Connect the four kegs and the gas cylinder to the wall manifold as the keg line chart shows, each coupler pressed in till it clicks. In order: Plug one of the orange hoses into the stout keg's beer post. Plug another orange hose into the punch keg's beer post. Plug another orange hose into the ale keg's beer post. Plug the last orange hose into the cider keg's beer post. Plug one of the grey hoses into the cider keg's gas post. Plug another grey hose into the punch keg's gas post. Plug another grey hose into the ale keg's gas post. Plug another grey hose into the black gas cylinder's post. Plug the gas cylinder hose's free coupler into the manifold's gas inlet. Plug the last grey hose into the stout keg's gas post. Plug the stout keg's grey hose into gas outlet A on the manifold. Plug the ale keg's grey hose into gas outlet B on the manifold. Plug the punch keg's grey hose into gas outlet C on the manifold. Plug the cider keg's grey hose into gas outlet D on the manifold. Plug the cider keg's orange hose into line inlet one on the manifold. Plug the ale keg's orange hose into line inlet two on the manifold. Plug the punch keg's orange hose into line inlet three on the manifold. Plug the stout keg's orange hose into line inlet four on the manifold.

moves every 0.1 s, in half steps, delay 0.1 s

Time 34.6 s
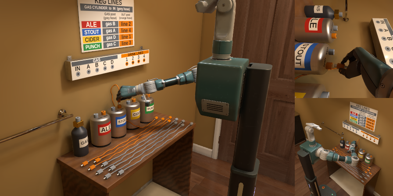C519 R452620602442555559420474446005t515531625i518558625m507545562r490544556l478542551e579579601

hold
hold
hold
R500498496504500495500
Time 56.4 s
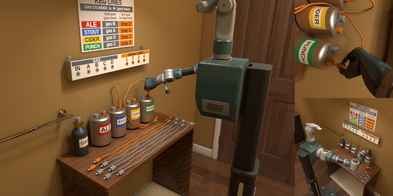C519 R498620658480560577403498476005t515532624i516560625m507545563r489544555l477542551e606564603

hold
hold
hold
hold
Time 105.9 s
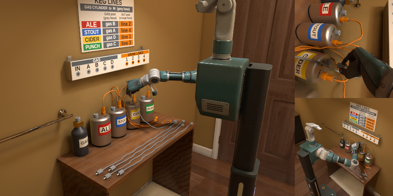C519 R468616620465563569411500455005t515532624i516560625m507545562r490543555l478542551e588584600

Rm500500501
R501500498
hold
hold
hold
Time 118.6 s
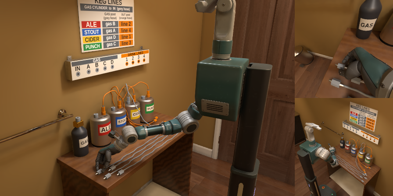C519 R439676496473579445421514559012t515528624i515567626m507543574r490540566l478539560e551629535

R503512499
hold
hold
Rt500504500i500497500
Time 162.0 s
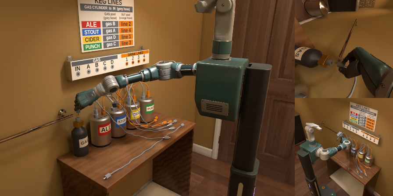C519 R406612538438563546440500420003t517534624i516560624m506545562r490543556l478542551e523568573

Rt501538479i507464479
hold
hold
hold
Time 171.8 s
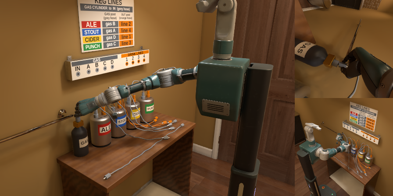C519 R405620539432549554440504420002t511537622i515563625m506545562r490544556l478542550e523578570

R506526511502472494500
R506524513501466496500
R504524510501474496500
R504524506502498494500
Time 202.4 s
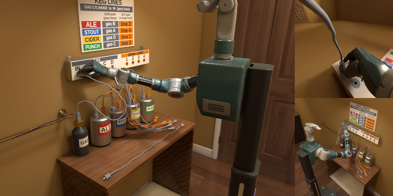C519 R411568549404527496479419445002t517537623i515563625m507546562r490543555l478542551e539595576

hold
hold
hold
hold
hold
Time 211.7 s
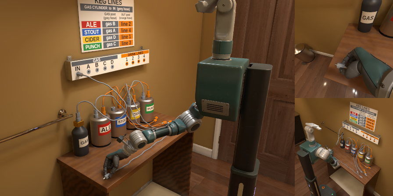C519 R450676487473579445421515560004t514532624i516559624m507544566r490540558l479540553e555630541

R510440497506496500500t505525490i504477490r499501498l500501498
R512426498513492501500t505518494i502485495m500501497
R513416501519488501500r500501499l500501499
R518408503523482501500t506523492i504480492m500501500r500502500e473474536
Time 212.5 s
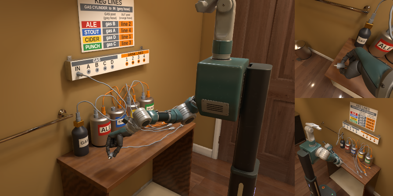C519 R457647489478589461413500549005t513533624i519559625m507546562r490543556l478542550e549623552

R544418535532478502500t510539479i506465479
R547424540532478502500
R546428546532478502500
R546434553530480501500
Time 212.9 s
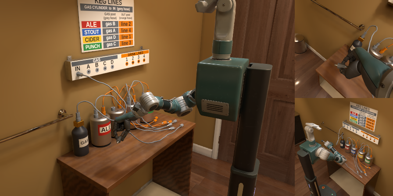C519 R466630497481596478407489534004t513533624i516559624m507546562r490543556l478542550e546616562

R541438559530480501500e505448564
R538444567532478502500e513444570
R533450573532478502500e524442570
R532456577530480501500t510536482i506467482
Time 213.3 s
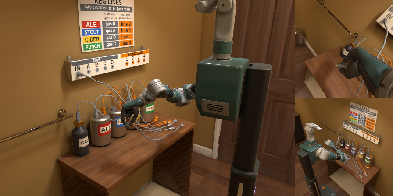C519 R474617511481598496403482517004t513533624i517559624m507546562r490543556l478542550e548606575

R530458581530480501500t509530487i504473487
R528460582530480501500t508523491i503480491m500500499r500500499
R521462582532480502500t506518493i502485494
R511470580532478502500
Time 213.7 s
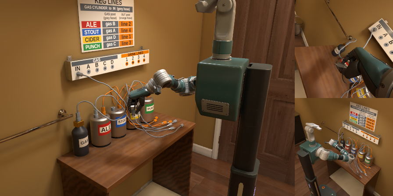C519 R480609528479597514402479498005t517532624i517560625m507546562r490543556l478542550e557595588

R501474580530478501500t501518494i502484494m500500501
R485482580530480501500e554452537
R473490580529480503500t499517494e545458527
R460498579529480503500t500522492i504479492e537466521
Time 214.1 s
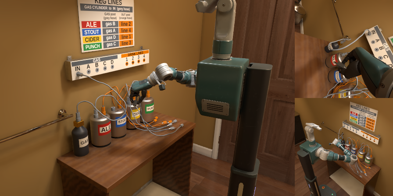C519 R480603546475591531404480479006t519532624i516560625m507545562r490543555l478542550e568585597

R455502577529480503500t501526489i505475489r500500501
R448506576531480504500t501530487i505472486
R446512576531478504500t502533484i506468483
R443520572531478504500t502537482i507466481
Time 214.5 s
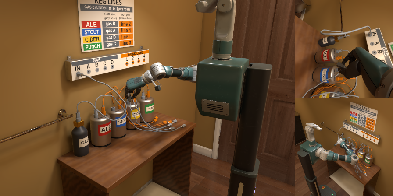C519 R471603563467583546409485462005t519533624i516560624m507546563r490543556l478542550e573579600

R443528568531480504500t502539480i508464480
R443532563529482503500t502538480i508464479
R445536558525482501500
R448536550521484502500
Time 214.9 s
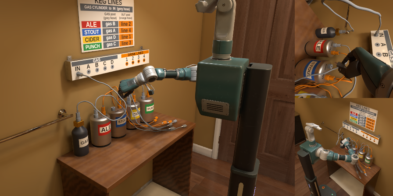C519 R458608579459571557415493447004t519533624i516560624m507546563r490543556l478542550e572579600

R453536544516488502500
R461530532510492502500
R472524521506496502500
R483514510t500535482i507466481
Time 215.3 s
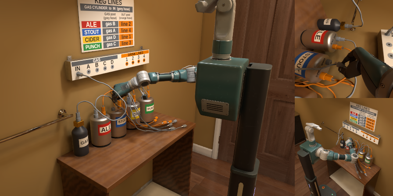C519 R448615589453564561421500439004t519533624i516560624m507546563r490543556l478542550e568580599

R490510504t500530487i505471487m500500499r499501499
R496504500t499523492i504478492m500500498r499501498l500501499
Rt499519493i503481493m500500499
Rt500521493i502480492r500500499l500500501
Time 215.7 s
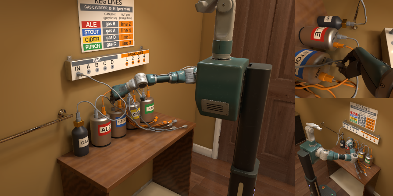C519 R445618591452563561421499439005t517533624i517560625m507546562r490544555l478542550e566581598

Rm500500501r500500501
hold
hold
hold
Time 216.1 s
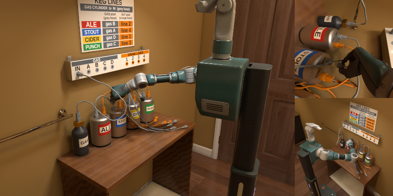C519 R445618591452563561421499439006t516532625i516560625m507545562r490544556l477542551e566581598

R500498496
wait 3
R500502496506500502500
R498506493509500504500
R499510491510500506500
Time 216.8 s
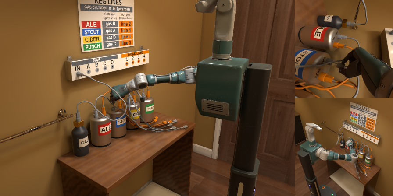C519 R445618591452561562421500439006t516532625i516560625m507545562r490544556l477542551e566581598

R501510492509500506500
R500508494507500503500
R501502496504500501500
R501500498
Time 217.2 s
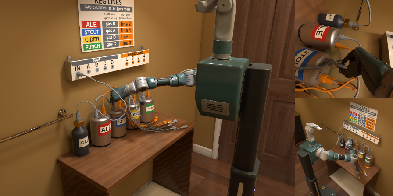C519 R445620590450556566421501439006t516532625i516560625m507545562r490544556l477542551e566584597

hold
hold
hold
R501500498
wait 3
R501504498
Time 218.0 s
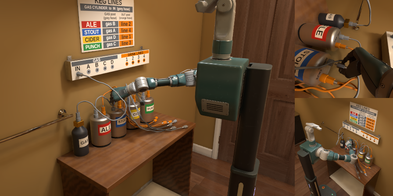C519 R445620590450556565421500439006t516532625i516560625m507545562r490544556l477542551e566585597

R503508497502500501500
R503512497
R501512496e500500500
R501510498
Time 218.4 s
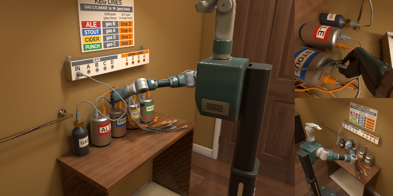C519 R445622590449556566421500439006t516532625i516560625m507545562r490544556l477542551e567586596

R501510498t502524491i503478491
R503512499t502528489i504474489
R504512500t504532486i506471486
Rt505535483i507467483
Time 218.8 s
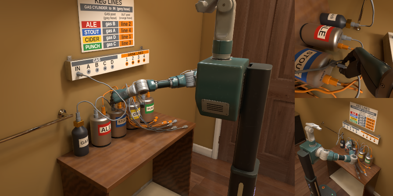C519 R445623590449555566421500439005t514533624i516560625m507545562r490544556l477542551e566586596

Rt506538481i508464480
Rt506541478i509460477
hold
hold
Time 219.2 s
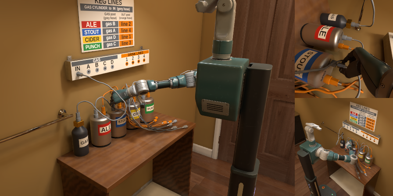C519 R445624590449555566421500439004t515534624i516560625m507545562r490544556l477542551e567586596

R499504502i509460476
R499506504
R501510503
R504514501
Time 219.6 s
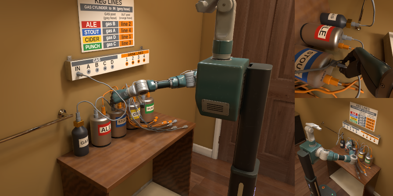C519 R445624591449555566421500439004t515534624i516560625m507545562r490544556l477542551e566586596

R503518503
R505522504
R507526505
R506528507
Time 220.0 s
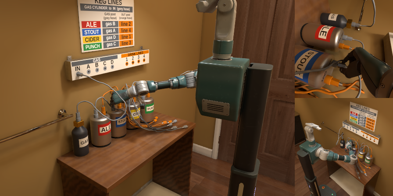C519 R445625590448555566421499438003t513535624i515561625m507546562r490544556l477542551e567587596

hold
R506526507
hold
hold
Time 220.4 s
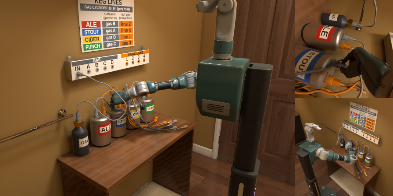C519 R445626591448555565421499438003t512536623i515562625m507546562r490544556l477542551e567588595

R505516504t507536481i508462479m500499501r500499501l501499501
R503514503t505520492i504477490m499501503r500500503l500500502
R504510501t503500499i501497498m499499509r501496506l501497505
R502508501t503492501i500505500m500499507r501496506l501497506
R501504498t503492501m500499505r500498506l501498506
R500494494t502492501i500503500m500500502r500500504
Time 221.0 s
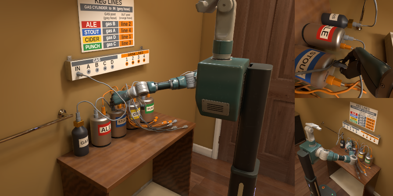C519 R445626591449556566421500439006t514533623i515564625m506544569r490540561l478539556e567588596

R506486485t500497500i500502500m500500502r500501503
R510484480t499500500m500500502
R519482473500502500500m500500502
R528480468500504500500t500501500i499501501m500500502
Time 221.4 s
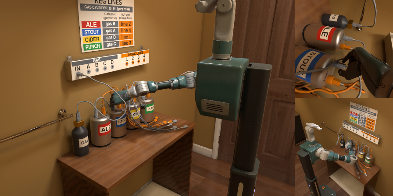C519 R446625589449556566421500439014t515526624i515567625m506544572r490540566l478539559e567587596

R542480459501510498500
R554482450499514497500
R565488444496520499500m500500501
R574494443496524499500i500499500
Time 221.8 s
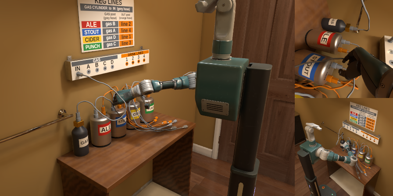C519 R454621582454556568417501444013t515527624i515568626m507544574r490540566l479539559e571589596

R579498443497528497500e512522492
R581498442498530495500
R582500444497530497500
R583502447497530497500
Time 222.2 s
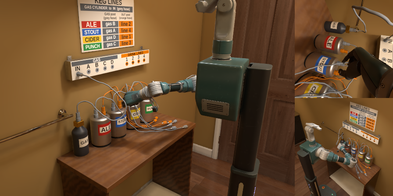C519 R470620571468559574409501459013t515527624i515567626m507544574r490540566l479539559e574594594

R585504460497532497500
R586506474498532495500
R585512497498532495500e519514495
R585518514498534495500e532506502
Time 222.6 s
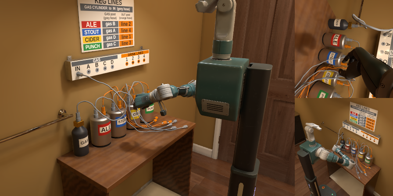C519 R488621564485562577402502480013t515527624i515567626m507544574r490540566l479539559e575600591

R581524534497536497500
R579528546497534497500
R575532555498534495500
R574532557496534494500
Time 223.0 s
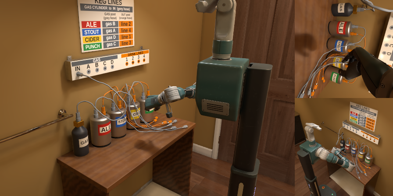C519 R506626570505564577400504503013t515527624i515567626m507544574r490540566l479539559e584601592

R575530555495532496500
R577528554497530497500
R580526553499530497500e566460513
R581526551497530497500e561454514
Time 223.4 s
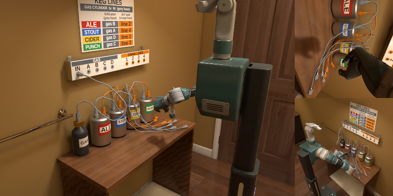C519 R522632582523566571403507525013t515527624i515567626m507544574r490540566l479539559e598596594

R582524549497530497500
R585526547497530497500
R580530547497532497500
R573538548497532497500
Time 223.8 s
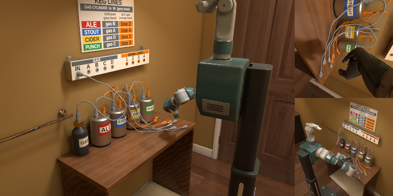C519 R540638592539567563411510545013t515527624i515567626m507544574r490540566l479539559e610587596

R560546554497532497500
R553554557495530496500
R541560559497530497500
R532566556497528497500
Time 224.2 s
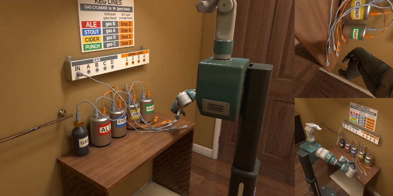C519 R553648603554567550424514563013t515527624i515567626m507544574r490540566l479539559e617581596

R519568549496524499500
R512564541498520499500
R503556529500514500500
R497546518500508500500
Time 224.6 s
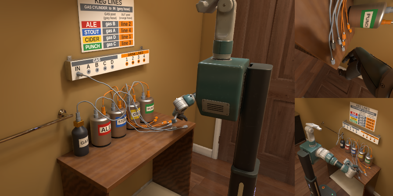C519 R559662614563567538437517576013t515527624i515567626m507544574r490540566l479539559e615586595

R496530509500504500500
R497516503
R498506499500500500500
hold
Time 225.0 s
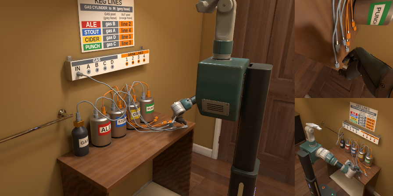C519 R558669617565567535440517578013t515527624i515567626m507544574r490540566l479539559e613591593

hold
hold
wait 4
R507502503500498500500
R514508508500494500500
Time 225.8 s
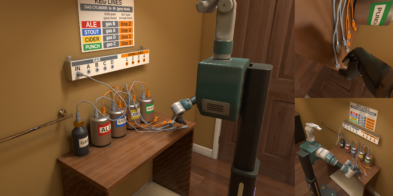C519 R558669617565567535440517578013t515527624i515567626m507544574r490540566l479539559e613591593

R520520514500492500500e509484504
R520528514500492500500
R516532508
R511532500
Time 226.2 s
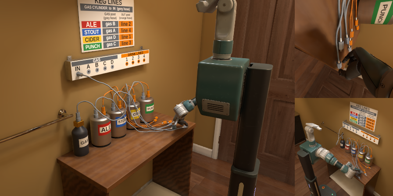C519 R562674620564567538436518575013t515527624i515567626m507544574r490540566l479539559e614589594

R504524495
R502514494
R503512493
hold
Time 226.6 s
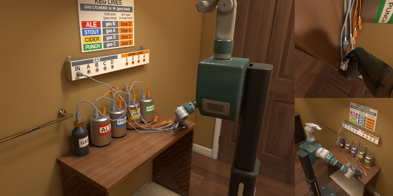C519 R562677621563567539436516575013t515527624i515566626m507544574r490540566l479539559e614591593

Ri501500499
hold
Rt500502500i501496500
Rt500504500i500497501
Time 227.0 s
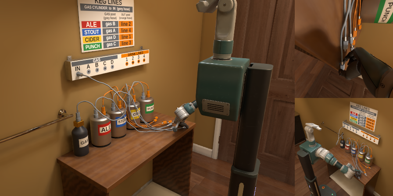C519 R562677621563567539436516575013t515527624i515566625m507544574r490540566l479539559e614591593

Rt500504500
R503510493t500504500i501494500
Rt500504500i501493500
Rt500500499i501496499
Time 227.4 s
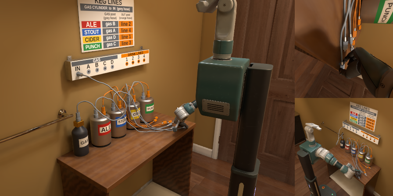C519 R562677621563567540436516575008t515531624i515564626m507544574r490540566l479539559e614591593

Rt501515495i503483494m500500498r500500499l500500499
Rt503531487i506469485m500500497r500500497l501500497
Rt506540479i509459476m500500497
Rt506538480i509461477m500500497r500500497
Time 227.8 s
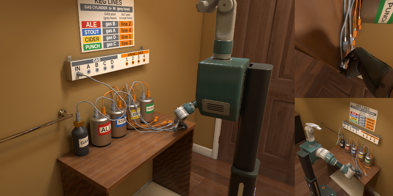C519 R562677621563567540436516575004t515534623i515562625m507544572r490540564l479539557e614591593

Rm500500497r500500497l500500498
R504506491m500500497l500500498
R504502491m500500497r500500497l500501498
R502492490m500500497r499500497l501501498
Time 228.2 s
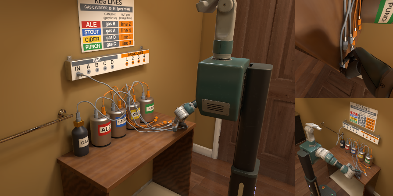C519 R562677621563567539436516575003t515535623i515562625m507544569r491540561l479539555e614591593

R500478489497498501500
R492456488499496502500t505535482i508464480m500500497r500501497l500501498
R486442486500494504500t503528488i506471487m500500497l500500498
R475432482501490509500t502520492i504478491r500501497l500500498
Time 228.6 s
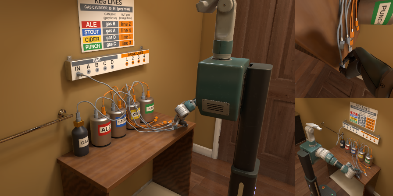C519 R561672619562568540435517574003t516534624i516561625m507544565r490541558l479541552e616588593

R468426477499486513500t501517494i503482494m500500497l500501498
R459420473499480514500m500501498r499501499l500501499
R453418471499476519500t502522491i504478491r499502500l500501500
R450418467498476521500t502527489i505474489
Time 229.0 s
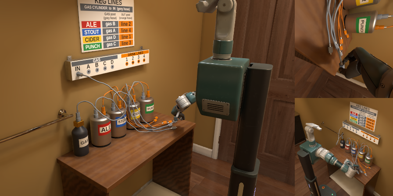C519 R554657615550573546425511565005t516533624i515561625m507545562r490542555l478541550e619580596

R450416467498476521500t503530486i506470486
R450418469498474521500t502523491i504477491r500501499
R449418471498474521500t501520492i503480492
R446422474499476519500t502525490i504476490
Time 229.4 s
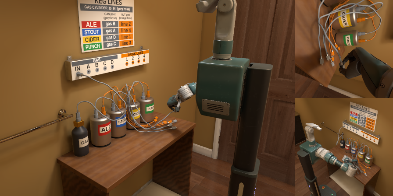C519 R542640609530580552414499551005t516533624i515561625m507545562r490543556l478542551e622570597

R443424475498476521500t501519493i503482493
R438428478498474521500
R433434478500474522500t503521493i499480492
R429440474500474522500t504519493i502482493
